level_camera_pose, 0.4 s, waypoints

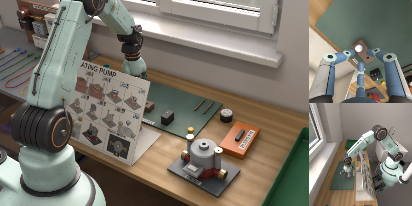R -129 846 1243, 0 100 0, 98 0 -19, 34, tips 0 -25 146, 22 13 147, -22 13 146. Base. Camera 936, -4 59 80, 100 7 0
R468712561500600500598500481034t500500500i500500500m500500500 B500500500

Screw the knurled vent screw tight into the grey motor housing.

R466714563500600500599500487035i501500500m500501501
